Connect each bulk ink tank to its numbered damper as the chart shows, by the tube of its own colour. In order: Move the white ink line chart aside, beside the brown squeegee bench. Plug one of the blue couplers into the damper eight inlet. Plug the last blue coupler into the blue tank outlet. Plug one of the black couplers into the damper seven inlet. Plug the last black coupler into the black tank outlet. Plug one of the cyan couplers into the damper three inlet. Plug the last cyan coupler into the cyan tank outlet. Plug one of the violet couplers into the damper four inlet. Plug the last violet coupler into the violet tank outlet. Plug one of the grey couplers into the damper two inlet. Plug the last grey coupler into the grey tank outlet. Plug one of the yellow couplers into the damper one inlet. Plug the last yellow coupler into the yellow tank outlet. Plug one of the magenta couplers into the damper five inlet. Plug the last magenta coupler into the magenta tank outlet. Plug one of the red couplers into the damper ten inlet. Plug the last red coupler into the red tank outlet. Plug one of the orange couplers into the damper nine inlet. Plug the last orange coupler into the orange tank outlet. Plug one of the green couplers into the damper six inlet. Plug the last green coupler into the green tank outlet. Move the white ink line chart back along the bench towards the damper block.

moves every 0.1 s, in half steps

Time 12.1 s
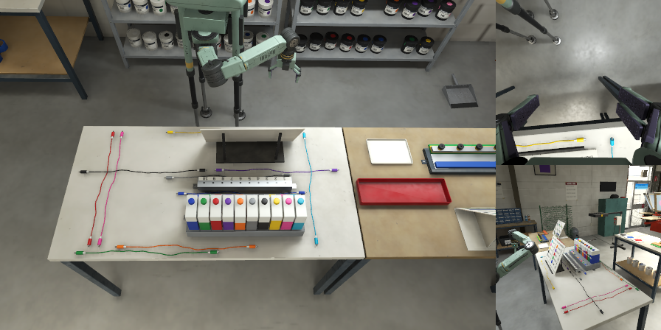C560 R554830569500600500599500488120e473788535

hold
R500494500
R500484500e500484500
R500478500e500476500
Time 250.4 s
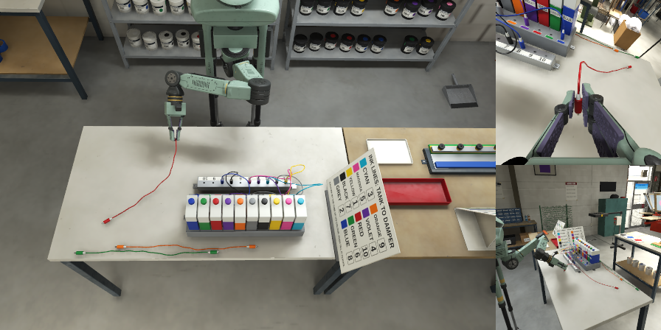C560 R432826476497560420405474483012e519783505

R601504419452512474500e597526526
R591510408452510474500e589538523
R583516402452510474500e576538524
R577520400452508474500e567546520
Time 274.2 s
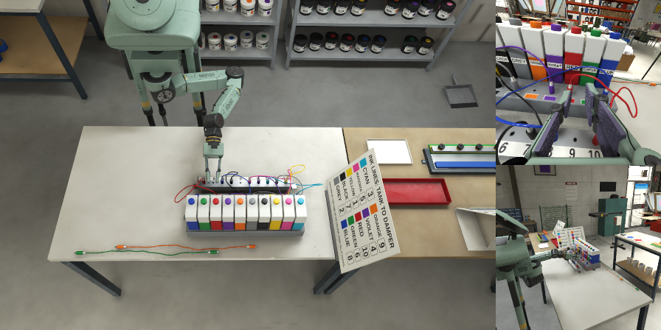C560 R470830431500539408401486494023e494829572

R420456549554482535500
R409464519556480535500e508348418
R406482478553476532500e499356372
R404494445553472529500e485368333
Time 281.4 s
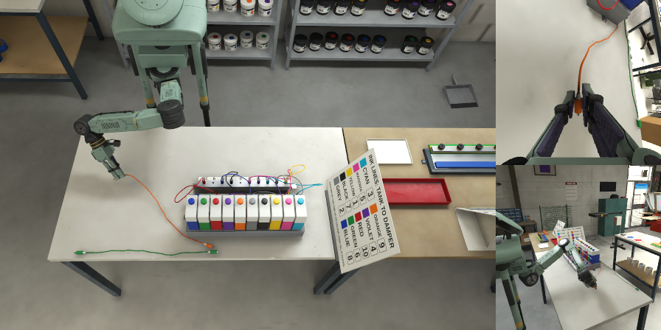C560 R372845444542576450495447415012e433780473

B461536500
B458538500
B458539500
B461537500
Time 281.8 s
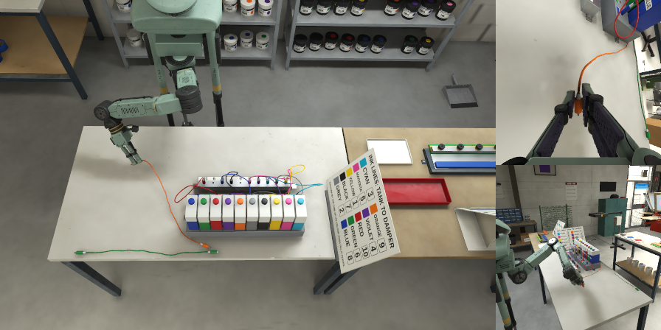C560 R388845463542576450495447415012e449780491

B465533500
B470528500
B476522500
B484515500
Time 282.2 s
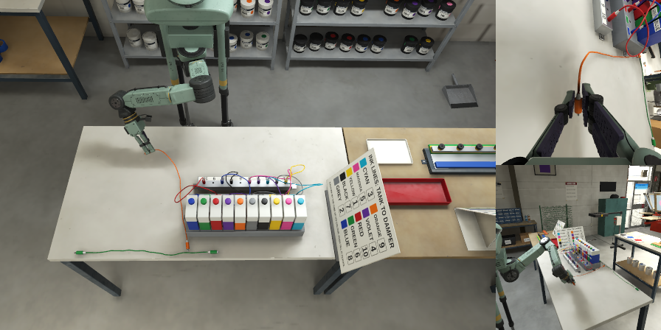C560 R399844475541576450495447415012e461780504

B492507500
hold
hold
hold
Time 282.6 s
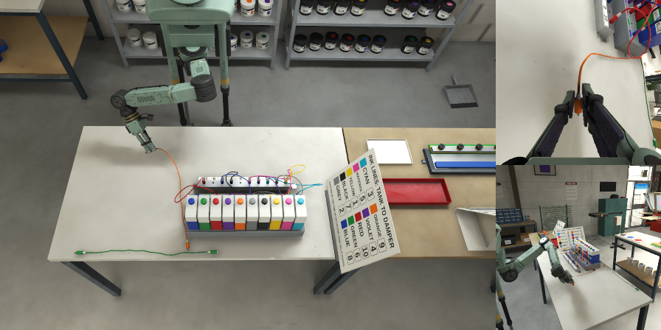C560 R400845476542576450495447415012e463780506

hold
hold
hold
R519498501500502497500
R543494501501504496500
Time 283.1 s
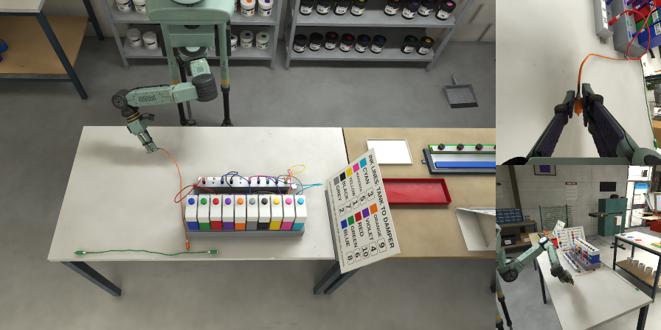C560 R403845476542575450494447415012e464780507

R577488502501506491500
R603484503501508488500
R620480506500510486500e612506546
R627480506501512484500e616510557
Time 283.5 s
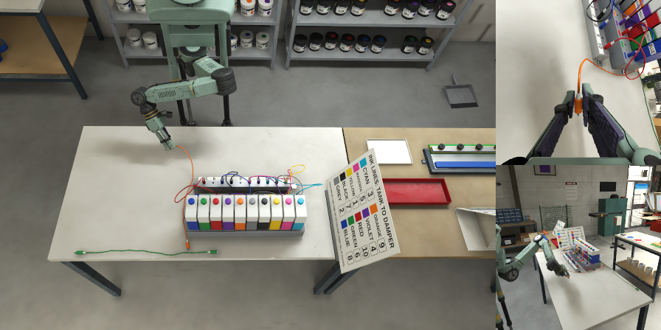C560 R425841477544572447483448416012e483779515

R629482505503510482500e610500572
R629480505503510482500e603492589
R626480505501510484500e597494602
R627480506503510485500e590500612
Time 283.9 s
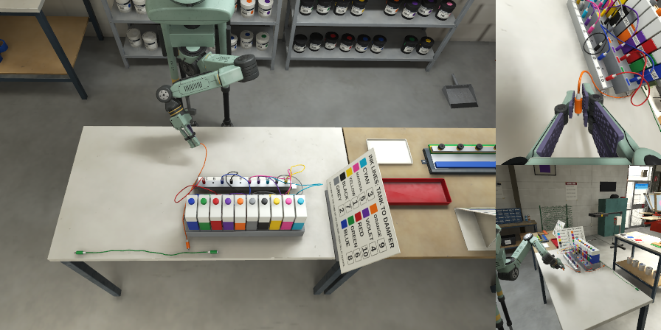C560 R453837478548568444470453417012e507779534

R625482507504510483500e586518611
R627480506503510482500e586546611
R629480505501508484500
R629480505501508484500
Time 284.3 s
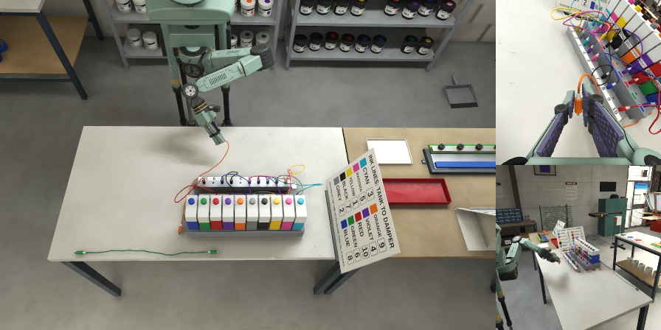C560 R482832479552563442459459419012e525786559

R627480506503510482500
R625480507503510482500e525520625
R629482505503508482500e515518618
R621482504503510482500e505520604
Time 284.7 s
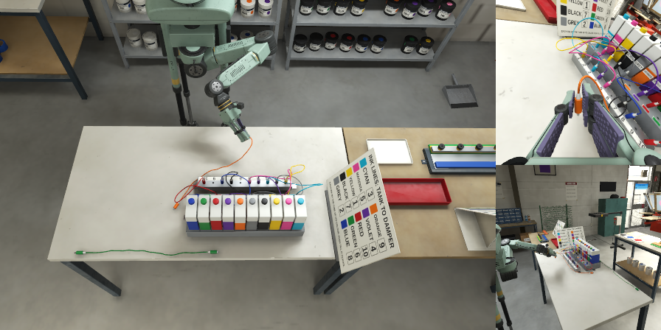C560 R509828481555558440448467421012e531791586

R597482494501516484500e502522582
R561484482500522486500e501520554
R496492468498534486500e503520524
R441500456493546485500e506526502
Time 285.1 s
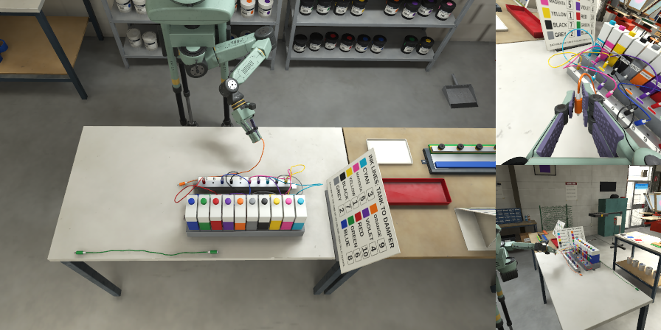C560 R517826476547552429430473434012e531795599

R400506452490552483500e510528485
R380508448487554481500
R375508445482552477500
R382510439476550476500
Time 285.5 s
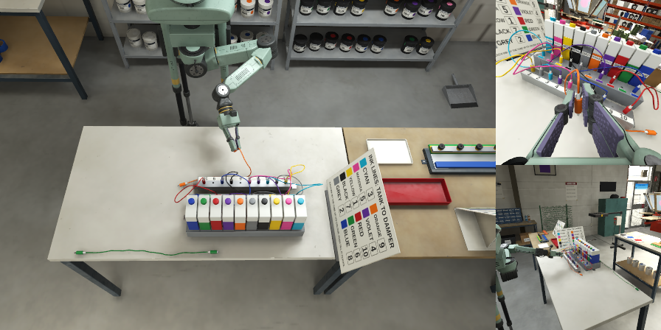C560 R492827464524537410407481468012e534802592

R391514426472546473500
R403520415469542471500
R427530412473530476500
R446542416478522482500
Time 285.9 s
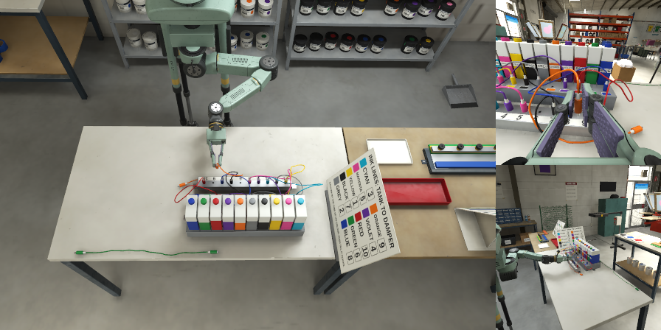C560 R474832446503515401400497496012e535818574

R467542435486512488500
R484536460
R495520482
hold
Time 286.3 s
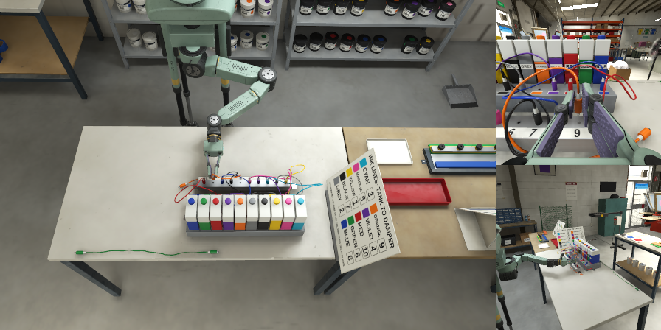C560 R471838439500511401400500500012e533828565

hold
hold
hold
R500500500500502500500
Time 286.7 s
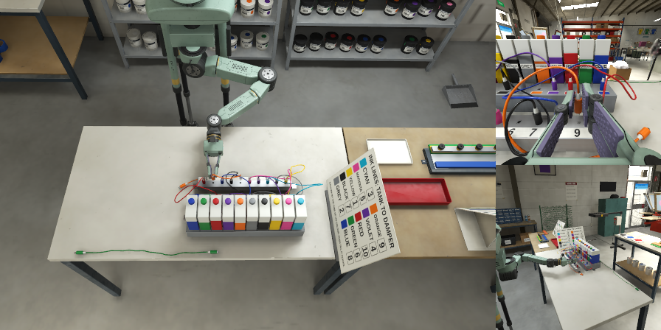C560 R471838439500511401400500500012e533828565

hold
hold
R498508499
R496520495
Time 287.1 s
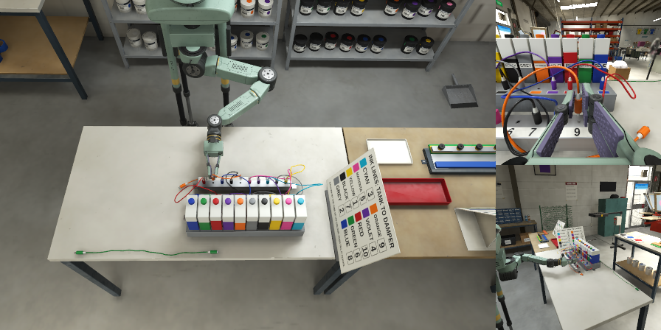C560 R471839439499511401400500501012e533828565

R496524495
R498520496
R500516500
R500516500
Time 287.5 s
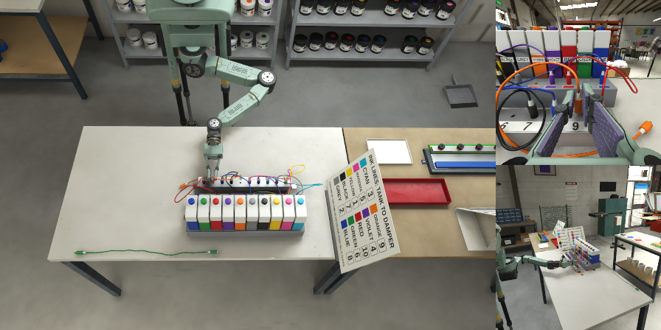C560 R470843438500511401400500501012e533832564

R500516503
R500518510
R500522510504500501500
R500526507
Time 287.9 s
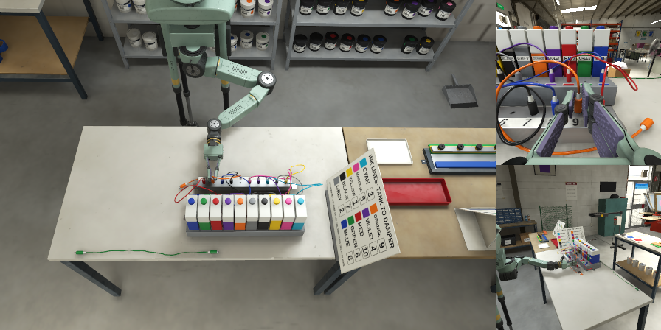C560 R470845439499508400400501501012e533836566

R500534503512500501500
R501546498516498501500
R501544498
R501546498
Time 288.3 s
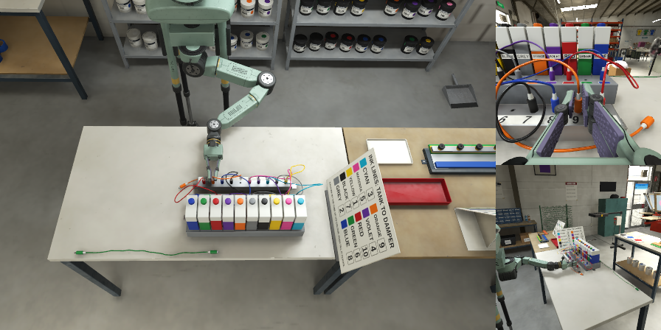C560 R470846439500509400400501500012e532836565

R501534498512500501500
R500516500509500501500
R502504501504500501500
R500496503502500501500
